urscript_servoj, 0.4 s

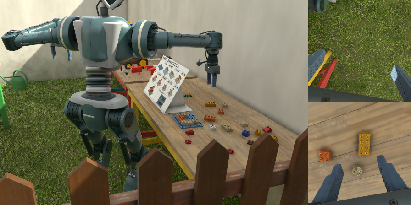R joints 90 68 -109 80 -90 72 -113, 468 -479 154, 0 -5 -100, 81 59 -3, 56. L joints 108 120 -95 139 92 -104 19, 199 431 283, 0 0 -100, -1 100 0, 110. Torso joints 408. Base. Camera -1129 -713 653, 87 33 -37, 37 -93 2
servoj([1.5715, 1.1794, -1.9000, 1.3989, -1.5658, 1.2585, -1.9713]) # right
rq_move(124) # right
servoj([1.8878, 2.1009, -1.6567, 2.4201, 1.6059, -1.8177, 0.3377]) # left
rq_move(0) # left
set_torso([0.408])
set_base([0.000, 0.000, 0.0000])

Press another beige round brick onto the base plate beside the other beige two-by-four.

servoj([1.4080, 1.0487, -1.8998, 1.0386, -1.5177, 1.1241, -1.7197]) # right
set_base([0.000, 0.000, -0.0001])
